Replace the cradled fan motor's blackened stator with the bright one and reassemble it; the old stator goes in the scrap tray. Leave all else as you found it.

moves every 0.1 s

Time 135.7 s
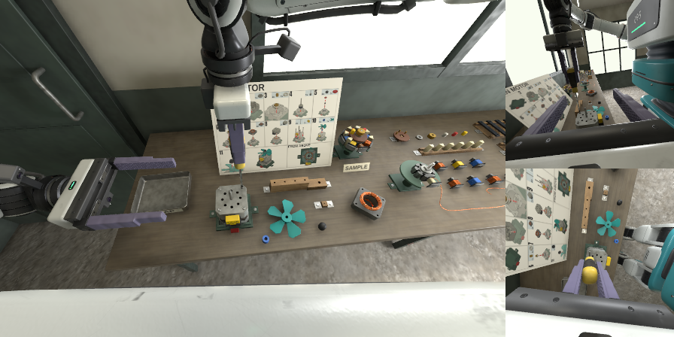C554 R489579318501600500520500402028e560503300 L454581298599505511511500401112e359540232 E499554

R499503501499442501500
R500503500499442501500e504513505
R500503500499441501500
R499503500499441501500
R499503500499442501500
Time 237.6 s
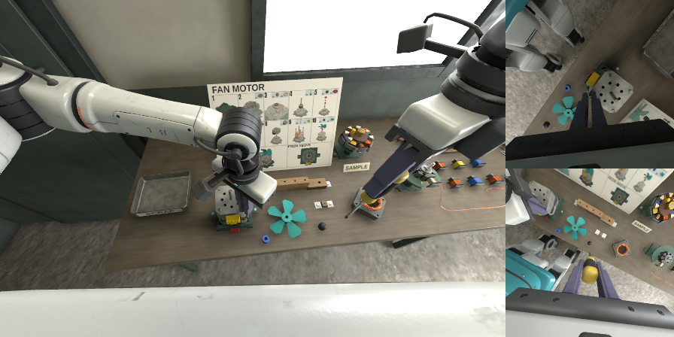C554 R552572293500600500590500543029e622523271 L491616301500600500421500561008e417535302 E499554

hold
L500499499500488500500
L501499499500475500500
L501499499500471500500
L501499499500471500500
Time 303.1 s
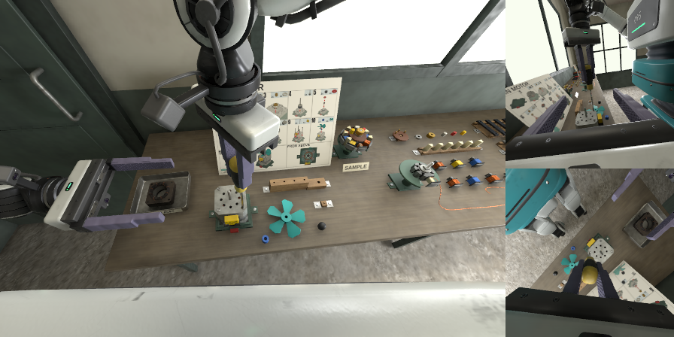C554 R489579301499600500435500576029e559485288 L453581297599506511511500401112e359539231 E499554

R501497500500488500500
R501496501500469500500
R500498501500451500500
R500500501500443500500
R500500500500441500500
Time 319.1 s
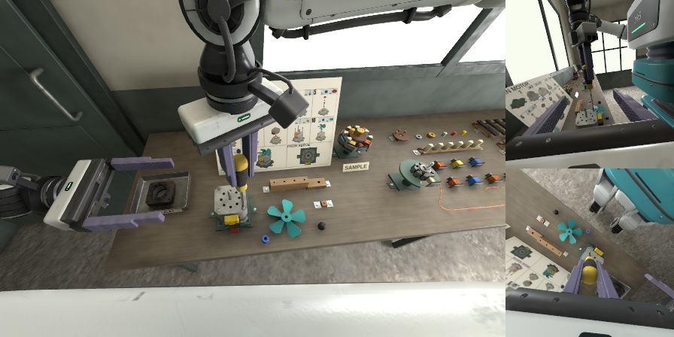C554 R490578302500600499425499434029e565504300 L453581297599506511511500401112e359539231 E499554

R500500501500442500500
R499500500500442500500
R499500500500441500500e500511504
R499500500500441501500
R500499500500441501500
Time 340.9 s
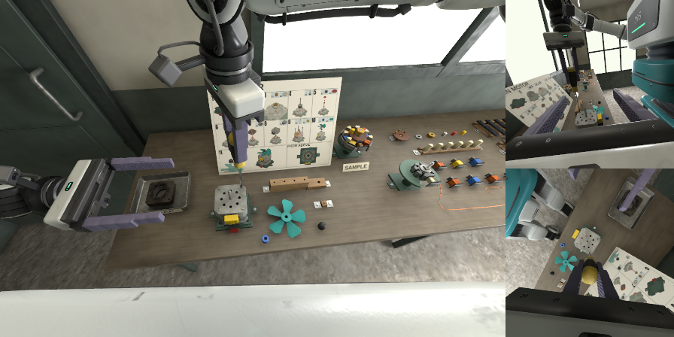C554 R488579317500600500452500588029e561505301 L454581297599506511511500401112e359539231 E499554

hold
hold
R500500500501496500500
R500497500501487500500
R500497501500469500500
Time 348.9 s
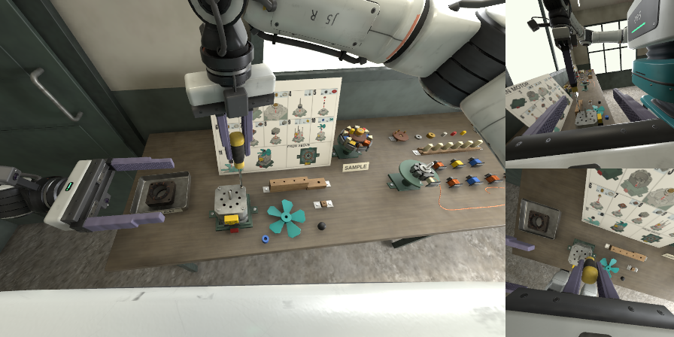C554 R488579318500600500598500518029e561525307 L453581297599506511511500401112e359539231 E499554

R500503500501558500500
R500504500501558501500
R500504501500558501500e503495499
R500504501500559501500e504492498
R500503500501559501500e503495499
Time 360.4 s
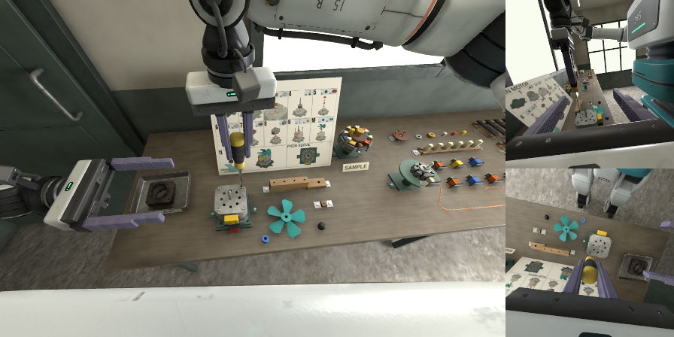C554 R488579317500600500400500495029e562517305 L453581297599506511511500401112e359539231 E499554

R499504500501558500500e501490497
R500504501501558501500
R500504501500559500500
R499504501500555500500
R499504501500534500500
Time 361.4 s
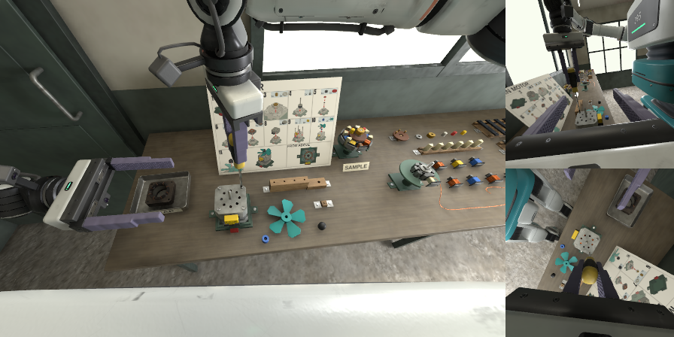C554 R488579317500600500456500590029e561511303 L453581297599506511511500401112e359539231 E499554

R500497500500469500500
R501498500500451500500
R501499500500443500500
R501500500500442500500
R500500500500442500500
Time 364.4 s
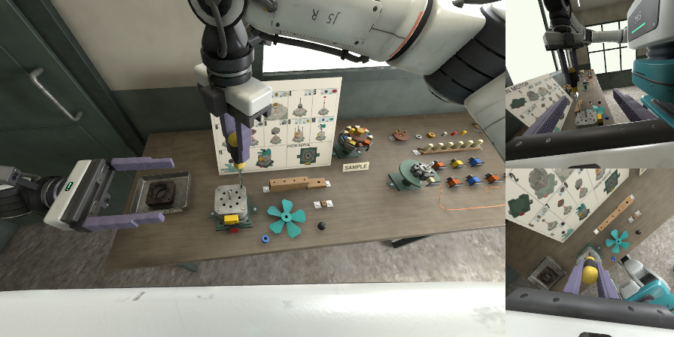C554 R488579318501600500562500421029e561524306 L453581297599506511511500401112e359539231 E499554

R500504500500559501500
R500504500500559501500
R500503500500558501500
R499503500500558501500
R499503500500559500500
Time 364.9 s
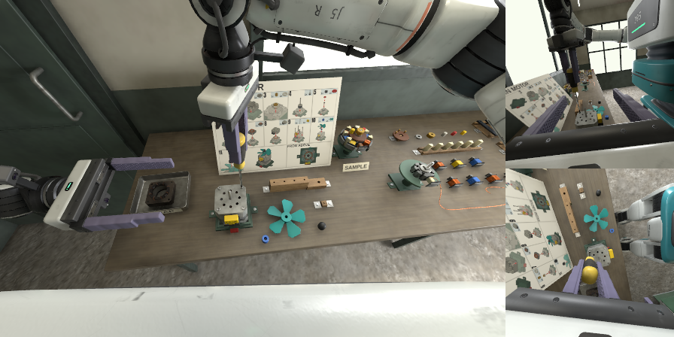C554 R488579318500600500459500409029e562522306 L453581297599506511511500401112e359539231 E499554

R499503500501559500500
R500503500501558501500
R500503501501558501500
R499503501500559501500
R499503501500559500500
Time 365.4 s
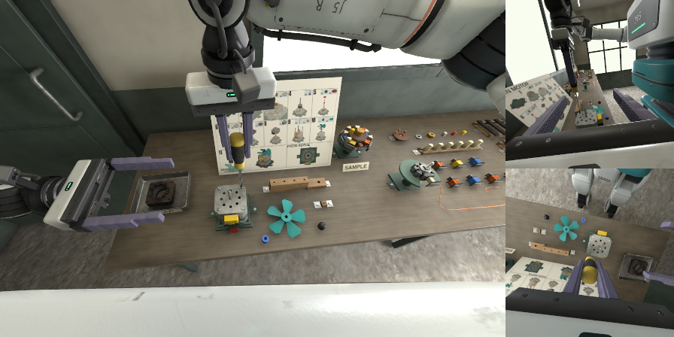C554 R488579317500600500400500495029e562518305 L453581297599506511511500401112e359539231 E499554

R499503501501558500500
R499503501501558500500
R500503501501559500500
R500504501500555500500
R500504501500535500500
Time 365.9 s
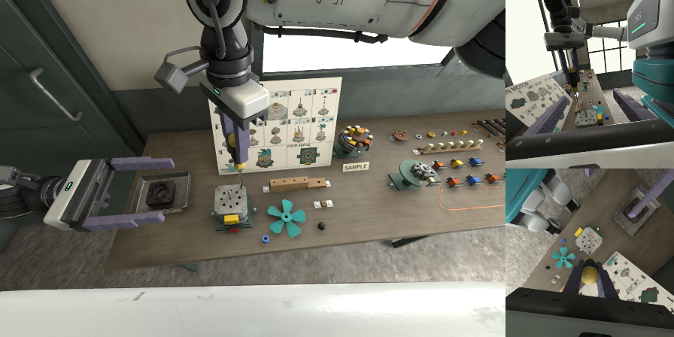C554 R488579317500600500446500584029e562514304 L453581297599506511511500401112e359539231 E499554

R500504501500514500500
hold
hold
R501500500501497500500
R501498500501489500500
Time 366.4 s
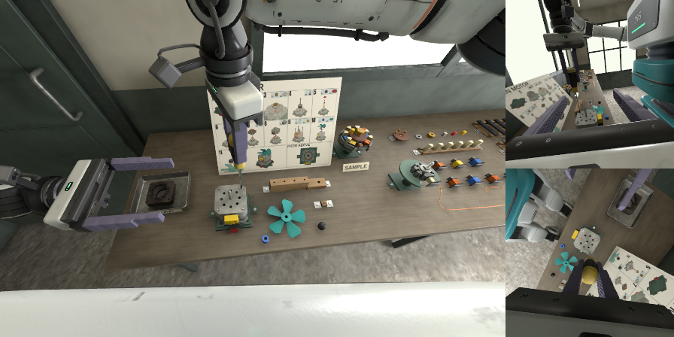C554 R488579317500600500455500589029e562514304 L453581297599506511511500401112e359539231 E499554

R501497501500470500500
R500498501500452500500
R500499500500443500500
R501500500500441500500
R501500500500441500500
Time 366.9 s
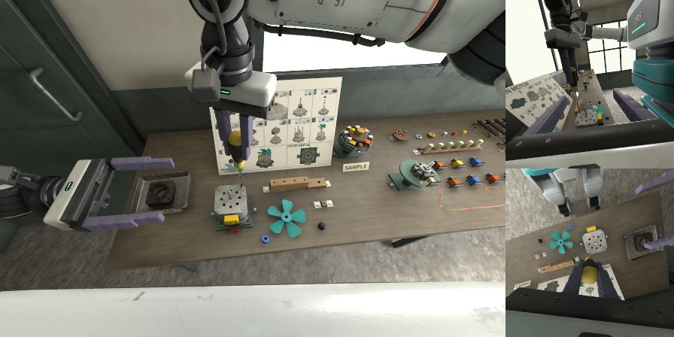C554 R488579317500600500406500533029e562517305 L454581297599506511511500401112e359539231 E499554

R500500500500444500500
R500503500500454500500
R500506500500470500500
R500504501501506500500
R499504500501540500500
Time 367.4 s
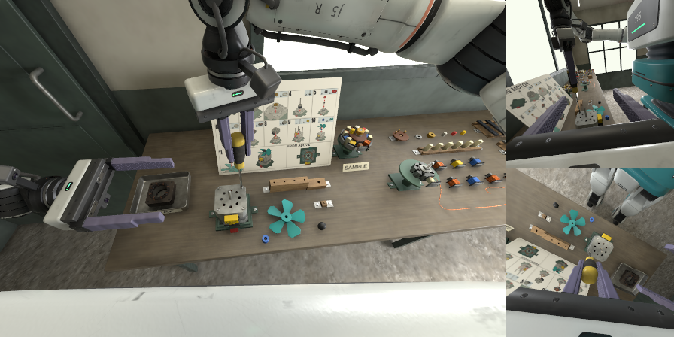C554 R488580317500600500410500457029e562520306 L453581297599506511511500401112e359539231 E499554

R499503501501556500500e502492498
R500503501500555501500
R500503501500536501500
hold
hold
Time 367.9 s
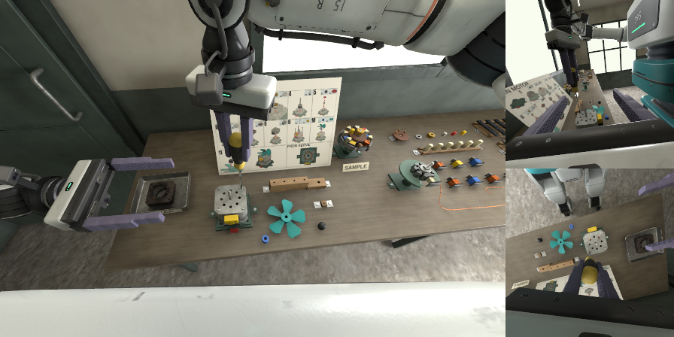C554 R488580317500600500405500530029e562517305 L453581297599506511511500401112e359539231 E499554

R500503501500504500500
hold
hold
R500496501501496500500
R500490501501486500500
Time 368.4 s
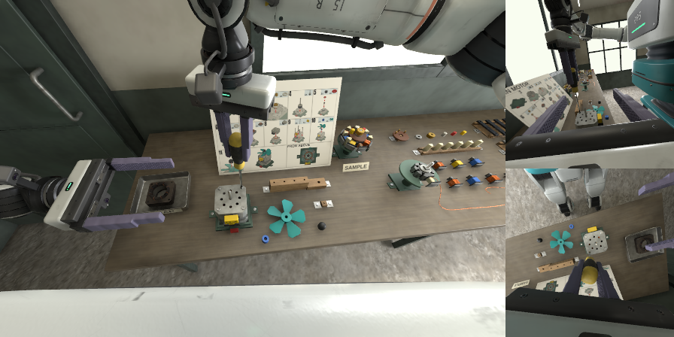C554 R488580317500600500405500530029e562517305 L454581297599506511511500401112e359539231 E499554

R499490501500469500500
R496496499500454500500
R493500499500447500500
R491500500500444500500
R488500499500444500500
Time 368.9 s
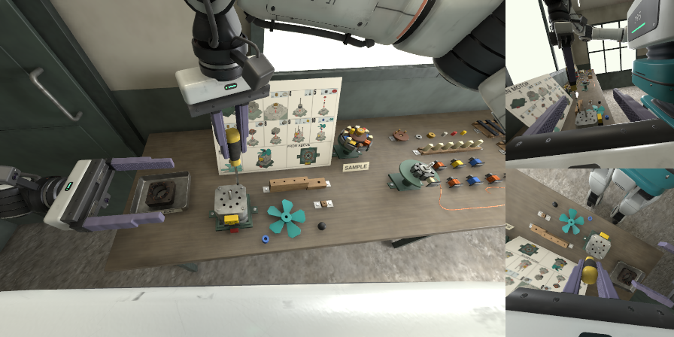C554 R486577317500600500410500457029e559519305 L454581297599506511511500401112e359539231 E499554

R487500499500445500500
R486500499500445500500
R485500499500445500500
R485500499501445500500
R486499499501445500500
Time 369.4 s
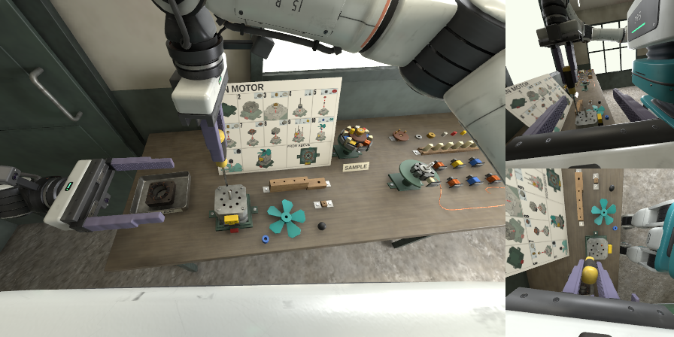C554 R478577317500600500503500400029e551522306 L454581297599506511511500401112e359539231 E499554

R487499499500445500500
R489500499500444500500
R492501500500445500500
R495500500500445500500
R497499500500445500500
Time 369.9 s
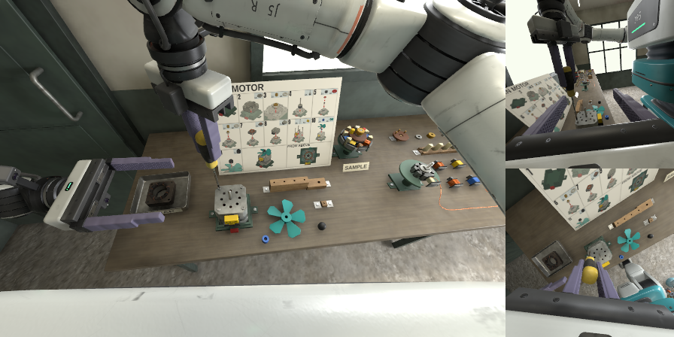C554 R472577316500600500589500454029e545524305 L454581297599506511511500401112e359539231 E499554

R499500500500445500500
R500500500500445499500
R500500499500445499500
R499500499500444500500e500492499
R500500500500448500500
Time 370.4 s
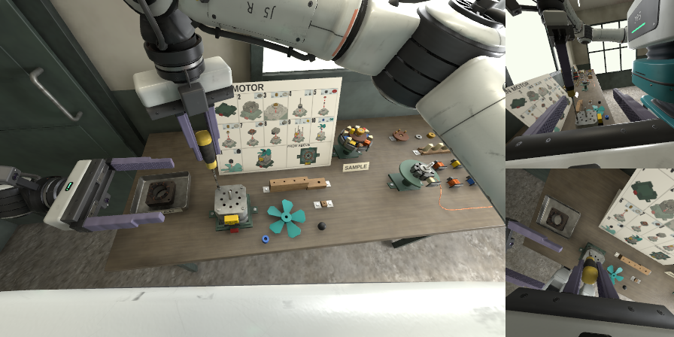C554 R472577316500600500589500545029e545523305 L454581297599506511511500401112e359539231 E499554

R501499500501468500500
R500500500500489500500
hold
hold
hold
hold
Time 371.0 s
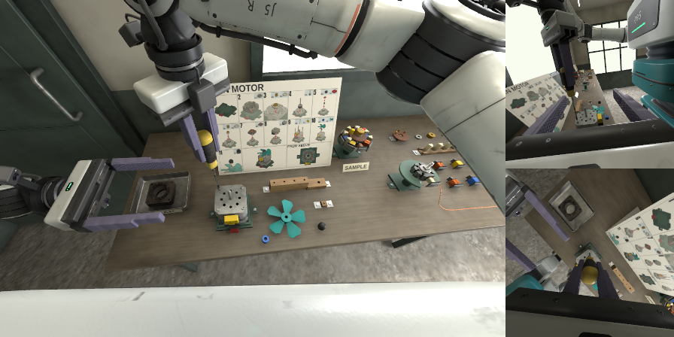C554 R472577316500600500565500576029e545523305 L453581297599506511511500401112e359539231 E499554

hold
R500505500
R500509500500503500500
R500507500500522500500
R500504500500544501500
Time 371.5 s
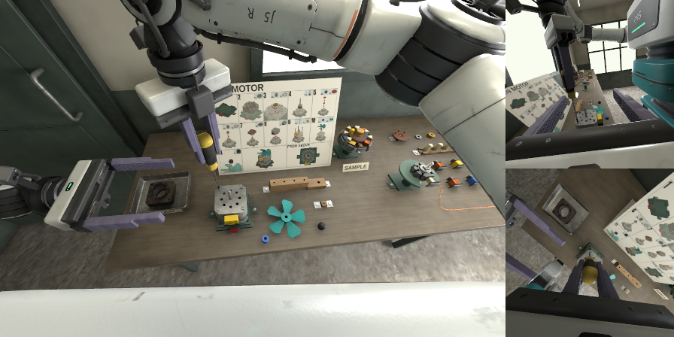C554 R472579316500600500575500566029e545524306 L453581297599506511511500401112e359539231 E499554

R500504500500554501500
R500503500500556500500
R500503500500556500500
R500503500500555501500
R500503500499555501500
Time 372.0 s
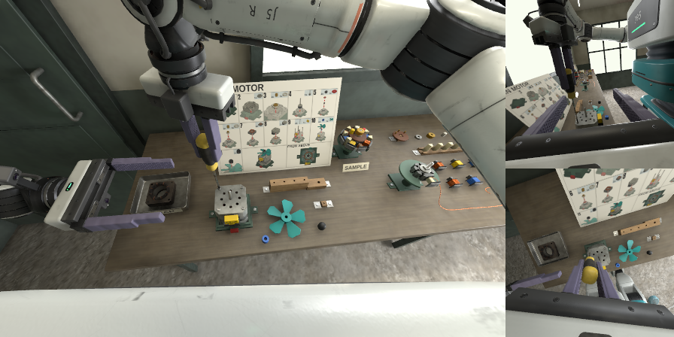C554 R472579316500600501591500459029e546522305 L453581297599506511511500401112e359539231 E499554

R500503500499556501500e502494499
R500503499500556501500
R500503499500556501500
R499503500500556501500
R499503500499556501500
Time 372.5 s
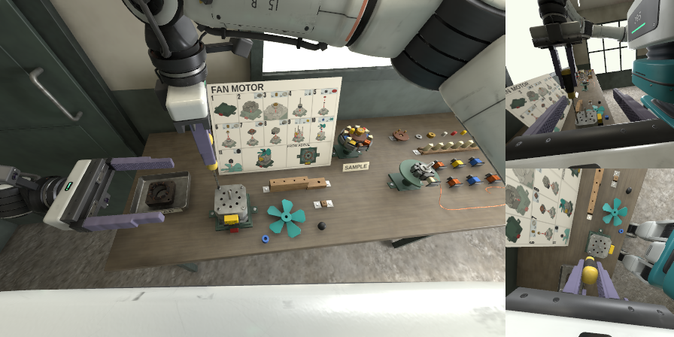C554 R472579316500600500509500400029e546518305 L453581297599506511511500401112e359539231 E499554

R499503500499556501500
R499503499500555501500
R499503499500555501500
R499503499500556501500
R499503500500556501500
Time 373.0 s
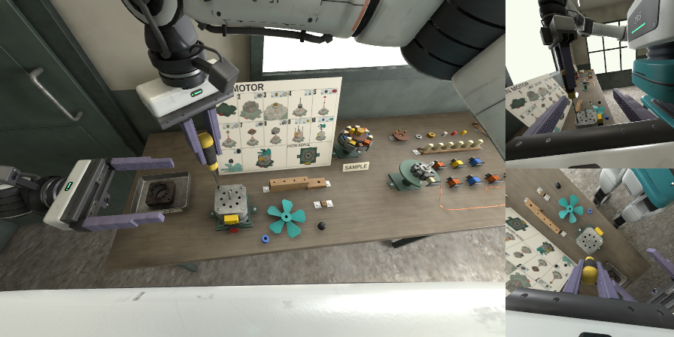C554 R472579316500600501418500443029e546515304 L453581297599506511511500401112e359539231 E499554

R498503500500556501500
R498503500500556501500
R498503500500556501500
R499503501500556501500
R499503501500555501500
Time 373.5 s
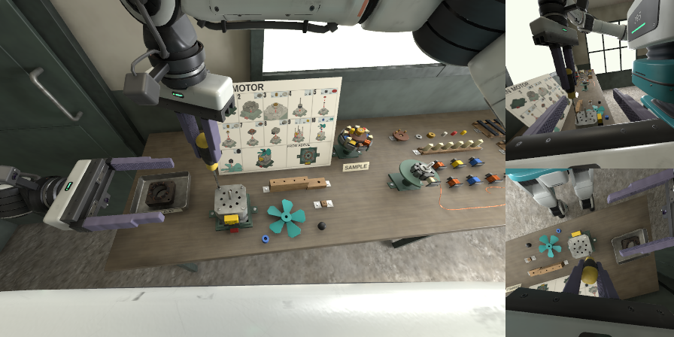C554 R472579316500600500410500543029e546510302 L453581297599506511511500401112e359539231 E499554

R498503501500556501500
R498503501500552500500
R499503501500533500500
hold
R500503500500502501500
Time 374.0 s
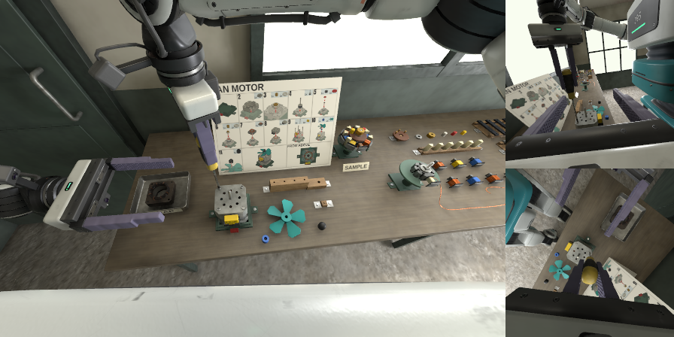C554 R472579316500600500450500587029e545507301 L453581297599506511511500401112e359539231 E499554

hold
hold
R499500500500495500500
R499497500500487500500
R500496499500469501500
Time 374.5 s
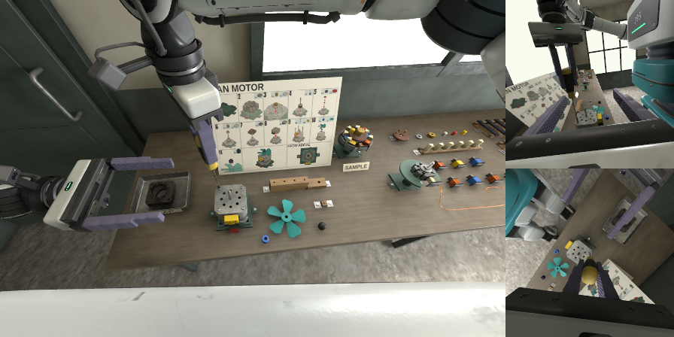C554 R472578316500600500438500578029e545507301 L454581297599506511511500401112e359539231 E499554

R501498499500451501500
R501500500500443500500
R500500500500442500500
R500500500501441500500
R501499500501441500500
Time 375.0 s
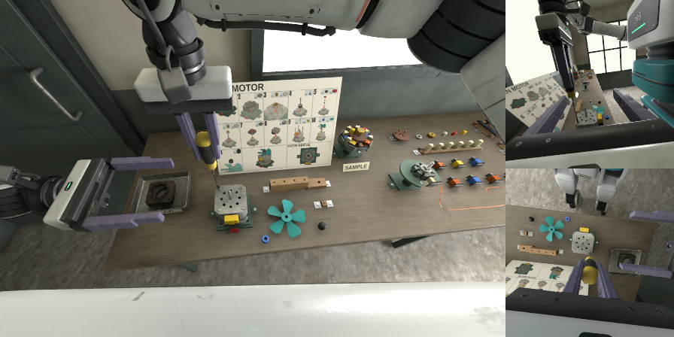C554 R472578315500600500402500481029e546512303 L454581297599506511511500401112e359539231 E499554

R501500500500442500500
R500500501500442500500
R501500501500441500500
R500499500500441500500
R500500500500442500500
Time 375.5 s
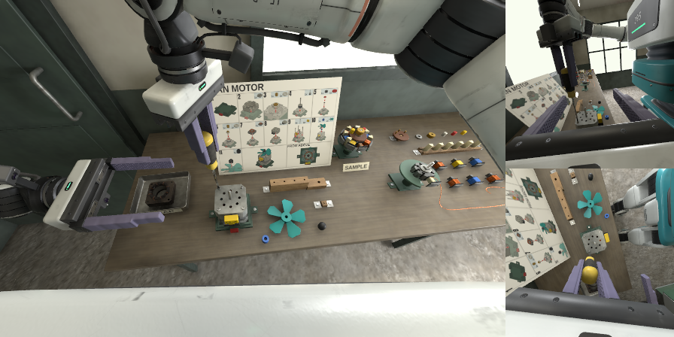C554 R472578316500600500474500403029e546517304 L453581297599506511511500401112e359539231 E499554

R500500501500442500500
R500500501500441500500
R500500500500441500500
R500500500501441500500
R499500500501441500500
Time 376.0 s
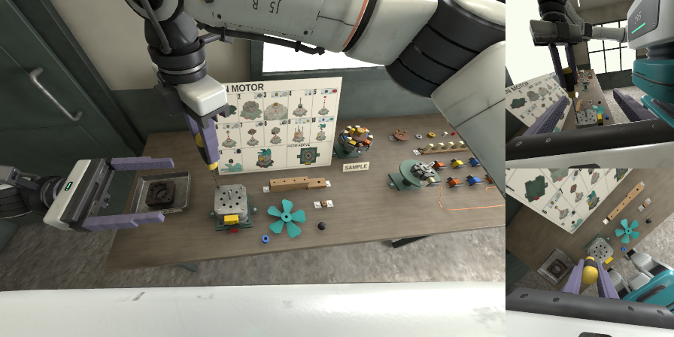C554 R472578316500600500568501427029e546521305 L453581297599506511511500401112e359539231 E499554

R499500500500441500500
R500500500500441499500
R500500500500442499500
R499500500500444500500
R499503500500453500500
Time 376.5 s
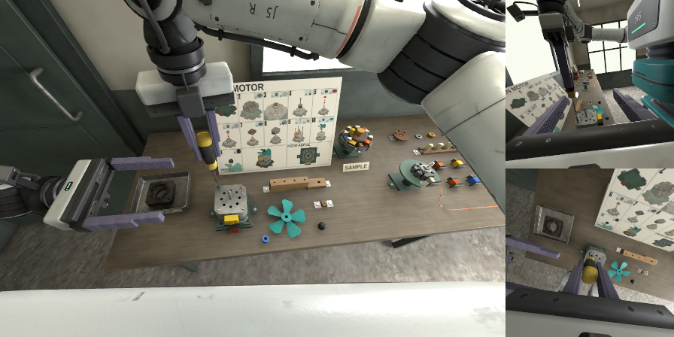C554 R472578316500600500593500536029e545523305 L454581297599506511511500401112e359539231 E499554

R500506500500470500500
R500504499500506500500
R500503500500540500500
R500503500500555500500
R500503500499558500500
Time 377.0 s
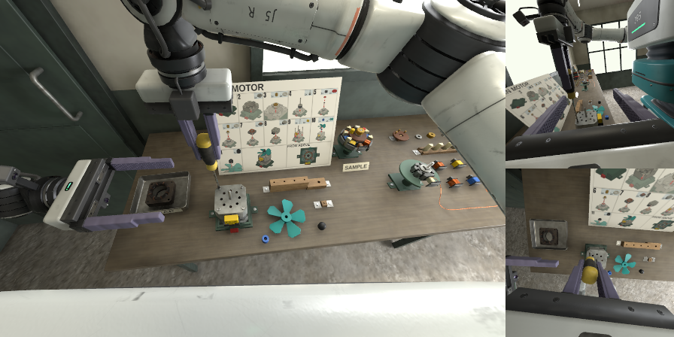C554 R472579316500600501600500493029e545523305 L453581297599506511511500401112e359539231 E499554

R501503500500558501500
R501503499500559501500e504495500
R500503499499559501500
R500503500499558500500
R500503499499558500500
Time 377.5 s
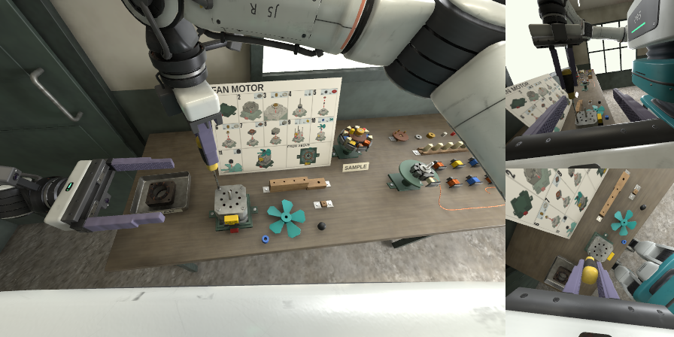C554 R472579316500600500540500408029e546521305 L453581297599506511511500401112e359539231 E499554

R500503499500559501500
R500503499500559501500
R499503499499558501500
R499503500499558501500
R499503499499559501500e501492498
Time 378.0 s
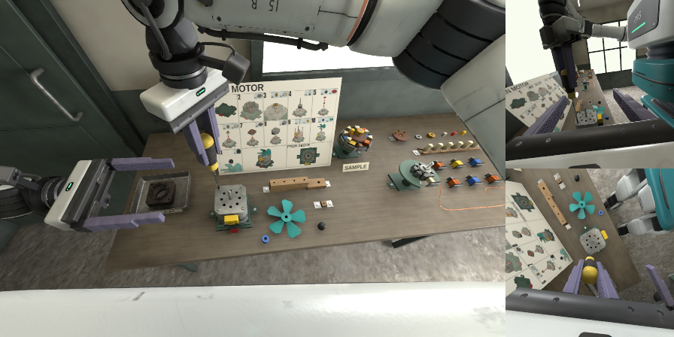C554 R472579316500600500446501416029e546518305 L453581297599506511511500401112e359539231 E499554

R499503499500559501500
R499503499500558501500
R499503500499558501500
R499503500499559501500
R498503500500559500500
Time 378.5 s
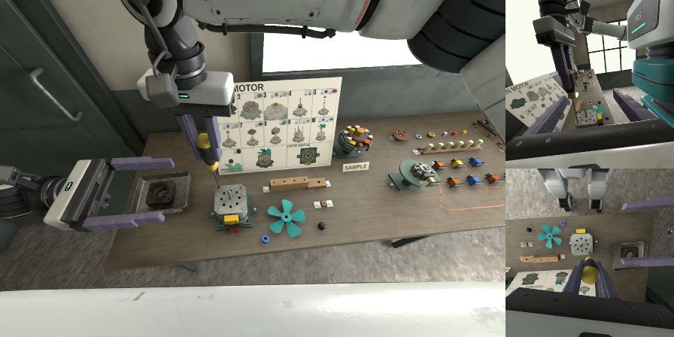C554 R472579316500600500400500510029e546512303 L453581297599506511511500401112e359539231 E499554

R498503500500558500500
R499503501500558501500
R499503501500555501500
R499503500500535501500
R499503500
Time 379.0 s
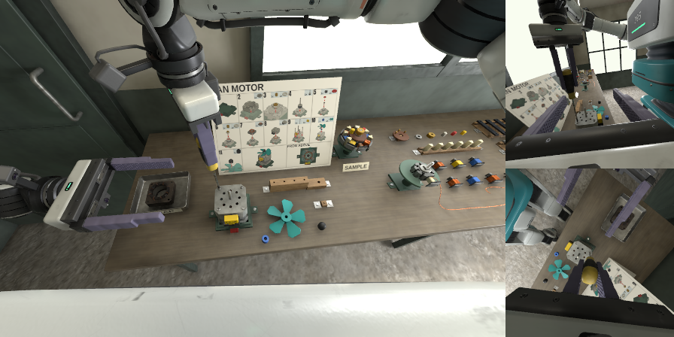C554 R472579316500600501450500586029e545508301 L453581297599506511511500401112e359539231 E499554

hold
hold
R500500500500496501500
R500497500500488500500
R500496500499470500500
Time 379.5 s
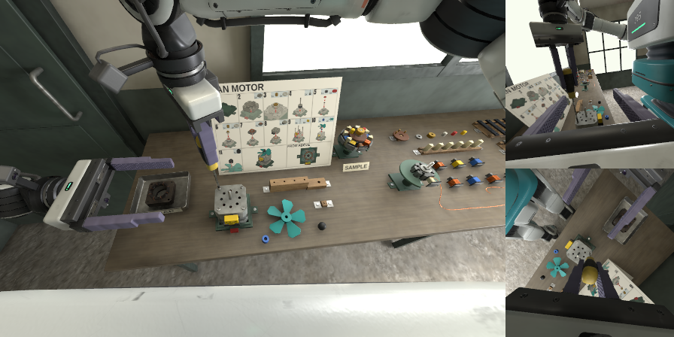C554 R472578316500600501442500582029e546508301 L453581297599506511511500401112e359539231 E499554

R500498500500452500500
R501500500500443500500
R501500500500441500500
R500500500500442500500
R501500500500442500500
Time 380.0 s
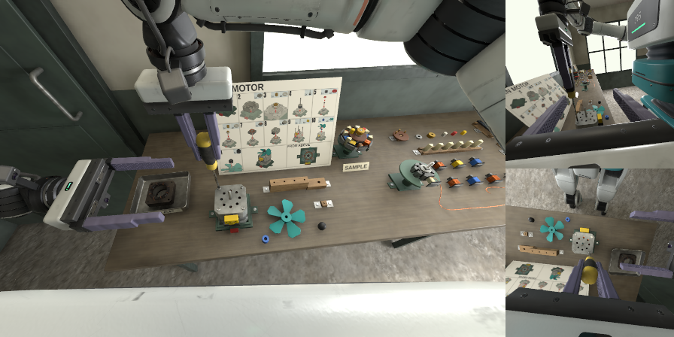C554 R472578315500600500402500482029e546513303 L453581297599506511511500401112e359539231 E499554

R500499500500441500500
R501500500500441500500
R500500501500441501500
R501500501500441500500
R500500501500442500500
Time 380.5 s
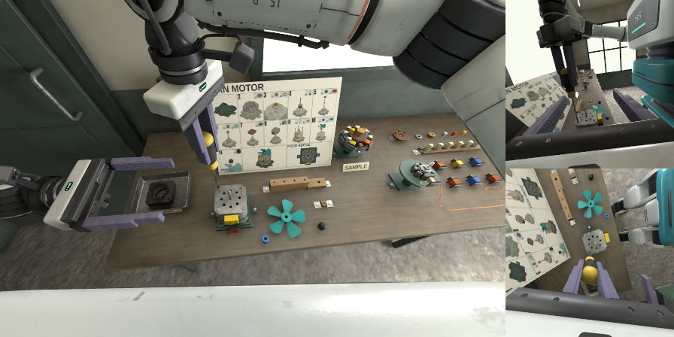C554 R472578316500600500464500407029e547518304 L453581297599506511511500401112e359539231 E499554

R500500500500442500500
R500500500500441500500
R500500501500441500500
R499500500500441500500
R499500500501441500500
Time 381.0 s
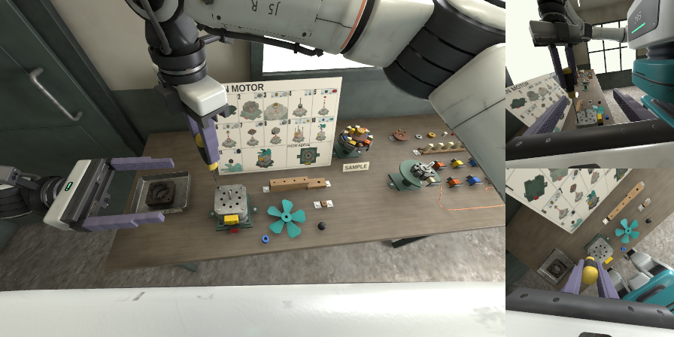C554 R472578316500600500568500427029e546521305 L453581297599506511511500401112e359539231 E499554

R500500500501441500500
R500500500500442500500
R499499500500442500500
R499500500500443499500
R500503500500453499500
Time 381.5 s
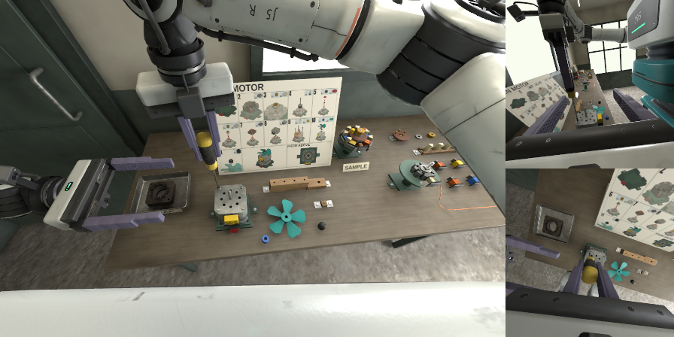C554 R472578316500600500596500528029e545524305 L453581297599506511511500401112e359539231 E499554

R499506500500471500500
R500504500500506500500
R500503500500540500500
R500503500500555500500
R501503500500558501500
